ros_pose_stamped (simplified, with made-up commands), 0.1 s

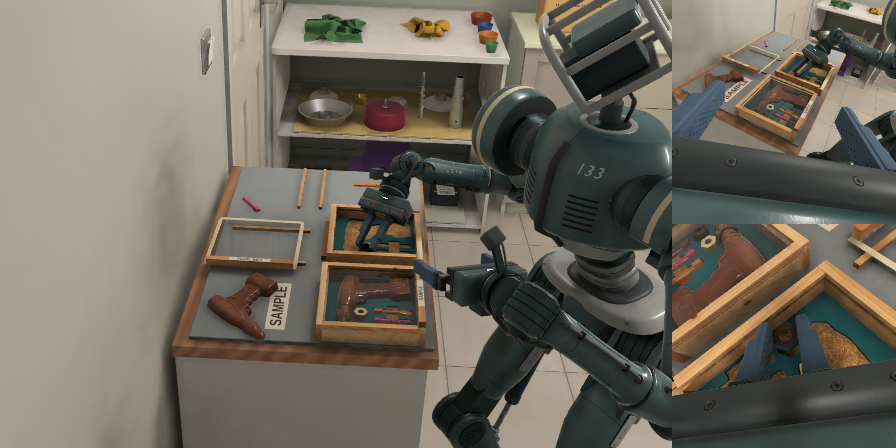R 290 -369 57, 72 37 -59, 46 -89 1, 24. L 433 97 319, -14 -96 -25, -98 17 -10, 110. Base. Camera 1155 932 1032, -44 -74 -51, -87 50 3
right_pose: {position: {x: 0.2900, y: -0.3688, z: 0.0570}, orientation: {x: -0.867, y: -0.213, z: -0.439, w: 0.105}}
right_gripper: {position: 0.0244}
left_pose: {position: {x: 0.4328, y: 0.0968, z: 0.3186}, orientation: {x: 0.486, y: -0.625, z: 0.424, w: 0.440}}
left_gripper: {position: 0.1100}
base: {forward: 0.0000, left: 0.0000, turn_left: 0.000}

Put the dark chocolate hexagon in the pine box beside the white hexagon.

right_pose: {position: {x: 0.2906, y: -0.3680, z: 0.0410}, orientation: {x: -0.867, y: -0.213, z: -0.438, w: 0.104}}
right_gripper: {position: 0.0219}
